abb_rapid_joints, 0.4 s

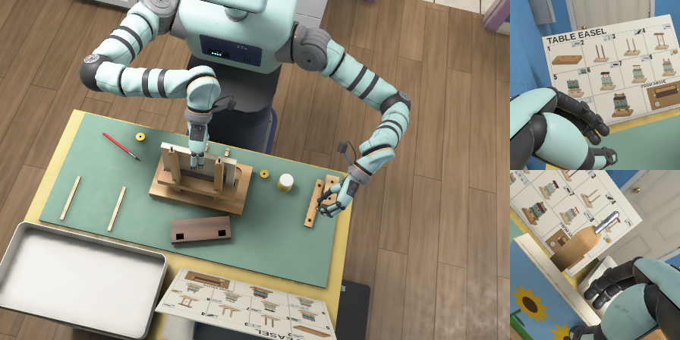R joints 111 40 -58 104 111 -126 122, 519 7 243, 4 -2 -100, 100 8 4, 30, tips 13 18 104, 20 61 106, 5 61 105. L joints 26 74 13 109 105 -72 63, 546 348 183, 19 -59 -78, -98 -14 -13, 13, tips 13 -26 105, 20 -52 105, 6 -52 105. Torso joints 159. Base. Camera 999 161 1312, -41 -1 -91, -21 97 9
T_ROB_R: MoveAbsJ [110.5,39.6,-57.7,103.8,110.6,-125.7,121.8], vmax, fine, tool0;
T_ROB_R: g_MoveTo 30.0;
T_ROB_R: Set_thumb [13.2,18.2,104.3];
T_ROB_R: Set_index [20.1,61.0,105.6];
T_ROB_R: Set_middle [5.0,60.6,105.4];
T_ROB_L: MoveAbsJ [25.9,74.3,13.3,108.6,105.3,-72.1,62.8], vmax, fine, tool0;
T_ROB_L: g_MoveTo 13.1;
T_ROB_L: Set_thumb [12.8,-26.2,105.1];
T_ROB_L: Set_index [20.0,-51.8,105.4];
T_ROB_L: Set_middle [5.7,-51.9,105.4];
Set_torso [158.9];
Set_base [0.0,0.0,0.0];

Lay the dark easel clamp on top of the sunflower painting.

T_ROB_R: MoveAbsJ [113.9,39.6,-56.3,100.4,114.6,-128.0,120.8], vmax, fine, tool0;
T_ROB_R: g_MoveTo 30.3;
T_ROB_R: Set_thumb [13.4,18.0,104.1];
T_ROB_R: Set_index [20.1,60.7,105.6];
T_ROB_R: Set_middle [5.6,60.7,105.3];
T_ROB_L: MoveAbsJ [25.9,74.3,13.2,108.6,105.3,-72.1,62.8], vmax, fine, tool0;
T_ROB_L: g_MoveTo 13.3;
T_ROB_L: Set_thumb [12.6,-26.1,105.1];
T_ROB_L: Set_index [19.5,-51.7,105.3];
